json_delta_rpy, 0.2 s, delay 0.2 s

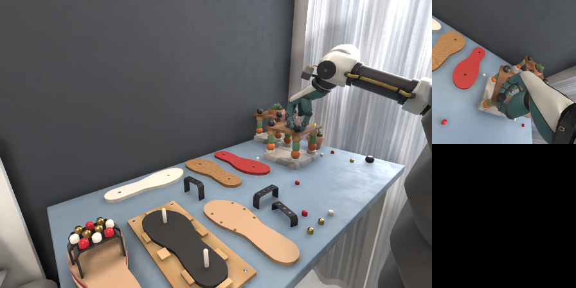R 475 -375 146, 0 1 -100, 97 -23 0, 17, tips 15 31 124, 24 64 125, 6 63 124, -9 40 58, -21 40 53. Base. Camera 129 296 346, 70 -63 -33, -68 -73 -4

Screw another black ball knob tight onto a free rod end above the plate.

{"arm": {"position": {"x": 1.5, "y": -0.2, "z": -0.3}, "rotation": {"roll": -0.3, "pitch": -0.2, "yaw": -24.6}, "grip": 0.03, "thumb": {"thumb_x": 0.5, "thumb_y": 0.6, "thumb_z": 0.0}, "middle": {"middle_x": 0.3, "middle_y": 0.1, "middle_z": 0.2}, "ring": {"ring_x": -0.9, "ring_y": 1.6, "ring_z": -1.3}, "little": {"little_x": -0.3, "little_y": 0.9, "little_z": -0.7}}}
